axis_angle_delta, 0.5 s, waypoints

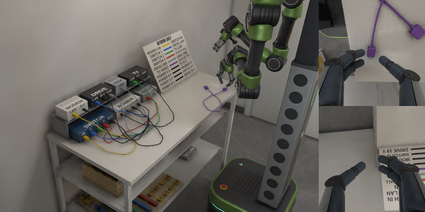R 497 -278 970, 44 0 -90, -1 100 0, 25, tips 0 -21 146, 12 20 146, -12 21 147. L 341 -108 833, 0 -9 -100, 100 -7 0, 28, tips 0 23 146, 12 -22 147, -12 -22 147. Base. Camera -380 1651 1764, 49 -71 -51, -81 -58 3

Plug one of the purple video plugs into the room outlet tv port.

right position: 0.0 0.0 0.0; rotation: -0.99 -0.11 0.02 0.1; gripper: 2.5; thumb: 0.0 0.0 0.0; index: 0.0 0.0 0.0; middle: 0.0 0.0 0.0
left position: 0.1 0.1 -3.1; rotation: 0.88 -0.38 -0.30 0.4; gripper: 2.9; thumb: 0.0 0.0 0.0; index: 0.0 0.0 0.0; middle: 0.0 0.0 0.0
base: 0.0 0.0 0.0
